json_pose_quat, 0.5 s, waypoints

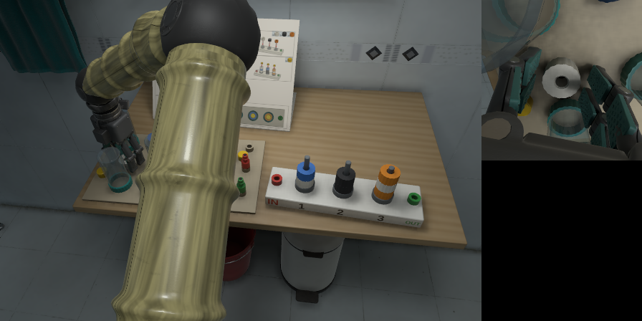R 681 253 34, 0 0 -100, -13 -99 0, 58. Base. Camera 159 -322 722, 63 29 -72, 36 -93 -6
{"arm": {"position": [0.681, 0.253, 0.034], "rotation": [0.002, 0.998, -0.064, 0.000], "gripper": 0.058}, "base": [0.000, 0.000, 0.000]}

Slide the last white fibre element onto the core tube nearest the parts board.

{"arm": {"position": [0.681, 0.252, 0.032], "gripper": 0.036}}
